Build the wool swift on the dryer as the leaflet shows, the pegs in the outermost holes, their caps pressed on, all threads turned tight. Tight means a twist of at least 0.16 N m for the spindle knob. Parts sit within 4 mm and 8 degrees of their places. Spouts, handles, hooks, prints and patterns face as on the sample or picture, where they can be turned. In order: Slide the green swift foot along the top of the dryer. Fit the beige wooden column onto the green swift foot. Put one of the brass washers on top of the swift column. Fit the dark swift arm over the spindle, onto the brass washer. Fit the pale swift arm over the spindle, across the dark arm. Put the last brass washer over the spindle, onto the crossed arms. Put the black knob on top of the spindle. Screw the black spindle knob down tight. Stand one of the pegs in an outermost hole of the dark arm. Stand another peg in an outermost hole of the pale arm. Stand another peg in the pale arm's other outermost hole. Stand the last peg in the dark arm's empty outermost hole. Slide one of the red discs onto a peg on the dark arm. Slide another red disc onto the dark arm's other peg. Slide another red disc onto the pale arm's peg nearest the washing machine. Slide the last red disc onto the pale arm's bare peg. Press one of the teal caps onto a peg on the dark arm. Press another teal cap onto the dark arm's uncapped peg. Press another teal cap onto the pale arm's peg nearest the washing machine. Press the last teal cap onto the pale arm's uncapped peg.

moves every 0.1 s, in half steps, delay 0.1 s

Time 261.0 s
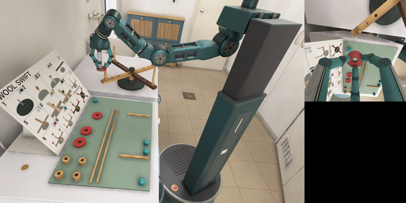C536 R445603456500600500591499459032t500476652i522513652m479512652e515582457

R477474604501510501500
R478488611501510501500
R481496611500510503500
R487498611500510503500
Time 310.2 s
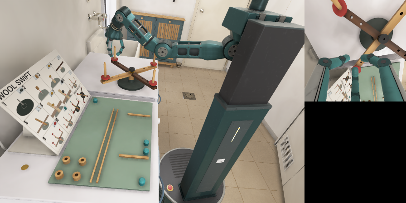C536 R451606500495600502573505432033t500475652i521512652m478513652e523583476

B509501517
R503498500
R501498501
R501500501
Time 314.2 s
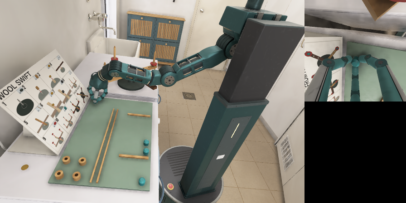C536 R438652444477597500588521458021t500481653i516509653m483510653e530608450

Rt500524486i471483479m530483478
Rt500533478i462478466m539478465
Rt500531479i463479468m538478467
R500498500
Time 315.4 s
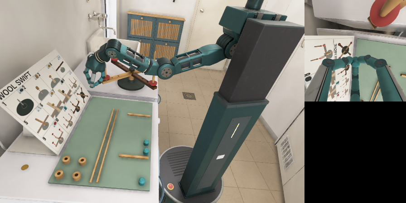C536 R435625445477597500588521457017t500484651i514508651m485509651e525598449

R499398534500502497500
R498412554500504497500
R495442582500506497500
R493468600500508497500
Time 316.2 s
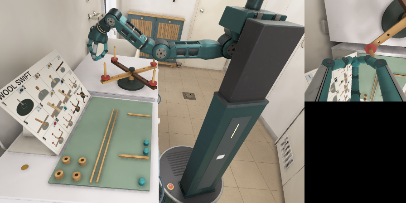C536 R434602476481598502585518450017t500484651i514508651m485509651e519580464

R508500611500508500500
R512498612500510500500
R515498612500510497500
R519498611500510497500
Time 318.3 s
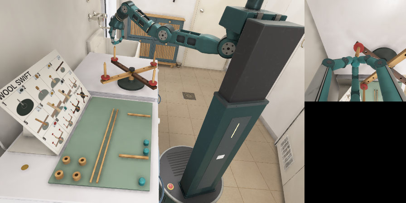C536 R448602542485599504575514436017t500484651i514508651m485509651e526569501

R500516500
R499516499
R500514500
R500512500
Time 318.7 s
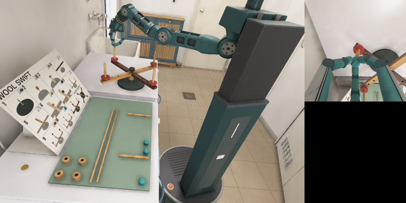C536 R448606543485599504575514436017t500484651i514508651m485509651e526572502

R503512500
hold
R500502500
hold
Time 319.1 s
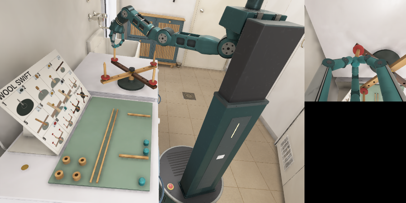C536 R448608543485599504575514436017t500484651i514508651m485509651e526574502

hold
R496510504
R491522508
R493532507i464480468m537478466
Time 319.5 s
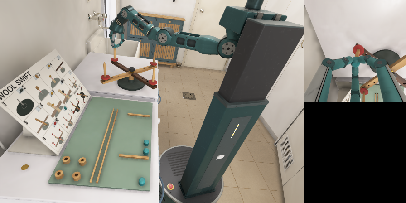C536 R447609543485599504575514436017t500484651i514508651m485509651e526573502

R496534504i464480469m537478467
R500536503499500499500i464481469m537478467
R501532501i464481469
R501516501i464481469m537478468
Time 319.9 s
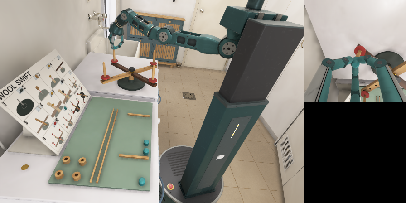C536 R446612544484599504575515436017t500483651i514508651m485509651e526571502

R501500499t500528482i466481472m535480472
R504490496t500523487i472484480m529483480
R504482493t500516492i480488488m521488488
R504482493t500506497i493496496m508495496
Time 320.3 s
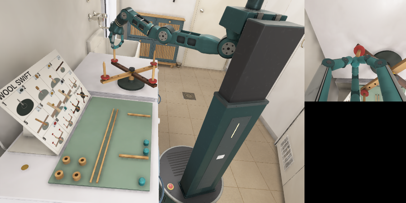C536 R447610544485599503575513436017t500483651i514508651m485509651e526571502

R504486496t500499500i500500499m500500499
R503494497i500500499m500500499
R501498499t500499499i500500499m499500499
Rt500498500i501500500m499500500
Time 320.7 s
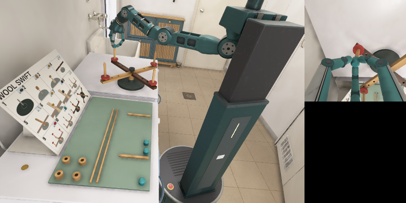C536 R448608543485599503575513436021t500481651i516509651m483510652e526572502

hold
Ri501501500m499500500
hold
hold
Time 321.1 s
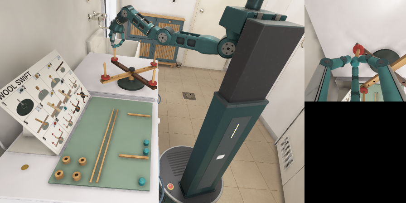C536 R448608542485599503575513436024t500480651i517510651m482510652e526573502

R499474493t500498500i502501500m498501500
R498450477500498500500t500497501i503502501m498501501
R499446441500492500500t500497501i503502501m497501501
R506466407500488497500t500497501
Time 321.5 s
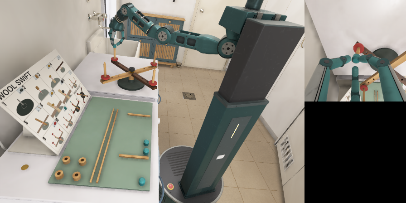C536 R447603541485599503576513436027t500478652i519511651m481511652e525570501

R515480387502486496500
R522486386502486496500i501501500
R526490388500484497500
R528494389497484497500
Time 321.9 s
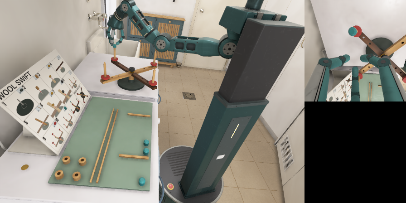C536 R450597520486599503581513443032t500475652i521512652m479512652e523581491

R521496387499484496500i501500501
R511500386499482496500
R501500384499482496500
R498502384499482496500
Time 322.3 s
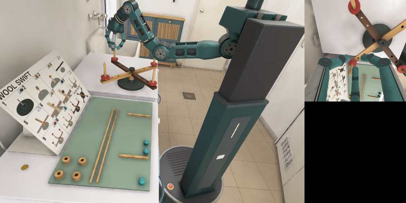C536 R454596497488599501587511453033t500475653i522513653m479512652e522588480

R501500384499482496500
R504500384500482497500
R508500386500482497500
R512502387500480497500
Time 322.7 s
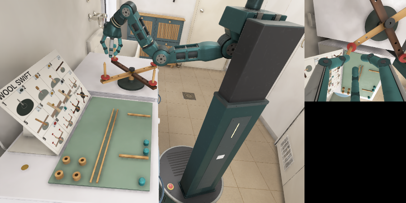C536 R454596473490599499593509465033t500475653i522513653m479512652e521589466

R518500387500480497500
R521500387502482496500
R526500388500482497500
R530500389500482497500
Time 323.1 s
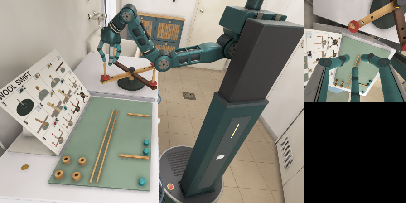C536 R457597450492600499597507478033t500475653i522513653m479512652e522590453

R537500391500482497500
R539500392500480497500
R544500395500480497500
R549500397500482497500
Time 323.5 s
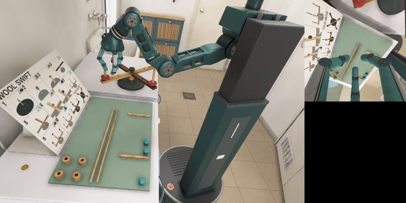C536 R464597427494600499599506491033t500475653i522513653m479512652e525591439

R554500400500482497500
R558502401502482496500
R561506404500482497500
R564514407500482497500
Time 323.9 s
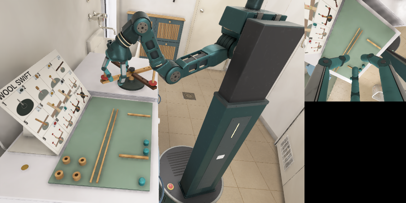C536 R475597406496600499600504504033t500475653i522513653m479512652e531592427

R564534416500482497500
R560556424501484499500
R553578439501486499500
R548588452500488497500
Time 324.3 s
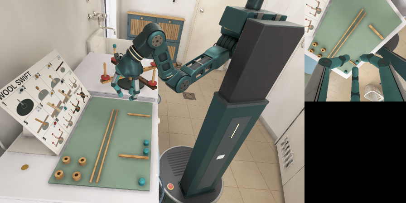C536 R487603389498600499599502516033t500475653i522513653m479512652e539598417

R548596463500490497500
R552596468499490499500
R555598473500490500500
R556592478501492499500
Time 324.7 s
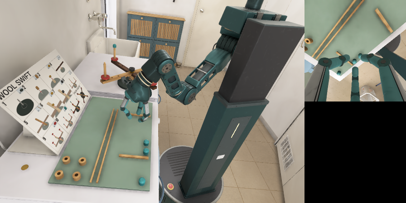C536 R498622380499600499597501524033t500475653i522513653m479512652e550612416

R550578483501492499500
R540560490499494499500
R523534495
hold
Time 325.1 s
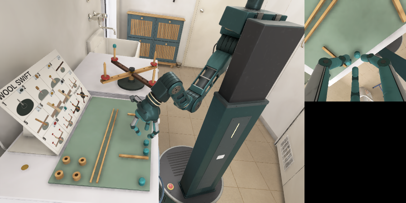C536 R508639376500600500596500529033t500475653i522513653m479512652e560623418

hold
hold
R501528501501500499500
R506556503t500503500i497498500m502499500
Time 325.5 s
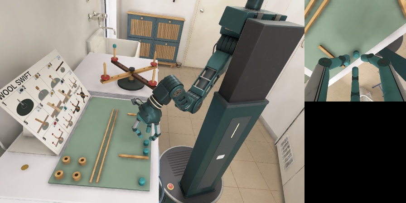C536 R509640376500600499596500530033t500475653i522513653m479512652e561624419

R506562503t500505500i495497500m504498500
R501546501t500505500i495497500
R501526501t500505500i495497500m504498500
Rt500505500i495497500m504498500
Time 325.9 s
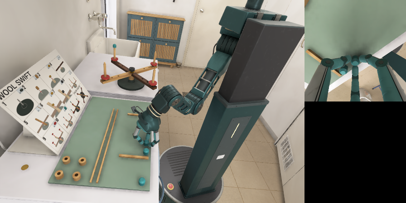C536 R509652376501600500596499530024t500480653i517510653m482510652e564629422

R500500500t500503500i495497499m504498500
Rt500507497i490494495m509495496
Rt500519489i475486483m524486484
Rt500530480i463479468m536479469
